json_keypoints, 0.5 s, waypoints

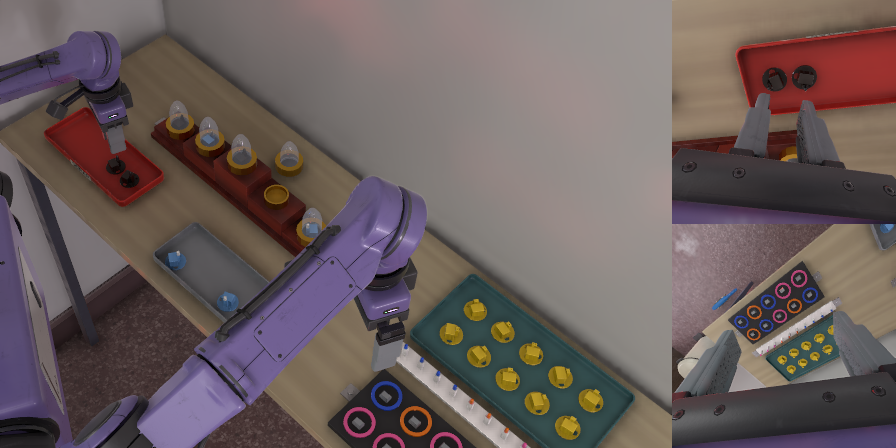R 519 -212 415, 0 0 -100, 0 100 0, 94. L 300 468 116, 1 1 -100, -15 99 1, 29. Base. Camera 260 -685 1323, 24 55 -80, 94 -35 5
{"right": {"points": [519.0, -212.0, 535.3, 519.1, -269.1, 415.4, 519.3, -155.1, 415.3]}, "left": {"points": [299.4, 467.0, 236.0, 296.7, 492.1, 116.1, 304.0, 443.3, 115.9]}, "base": [0.0, 0.0, 0.000]}

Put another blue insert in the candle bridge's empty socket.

{"right": {"points": [519.4, -212.5, 535.2, 519.5, -269.5, 415.3, 519.7, -155.5, 415.2]}, "left": {"points": [333.0, 334.7, 262.1, 333.1, 355.6, 142.2, 333.2, 314.2, 142.1]}}
